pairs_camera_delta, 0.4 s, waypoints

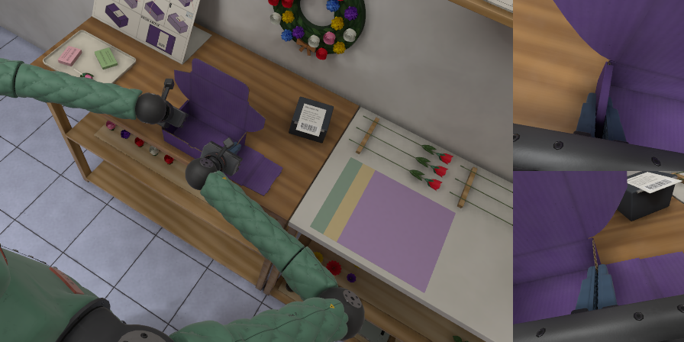R -63 -74 1360, 41 -40 82, 85 48 -20, 2. L -246 -181 1423, 24 -3 97, 85 48 -20, 9. Base. Camera 1987, 10 -51 -85

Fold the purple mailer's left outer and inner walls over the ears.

R: position x=+0 y=+0 z=+0 rotation rx=+0.2 ry=+0.1 rz=+0.0 grip=-2 | L: position x=-1 y=+7 z=+10 rotation rx=-0.1 ry=+0.1 rz=-0.1 grip=-1
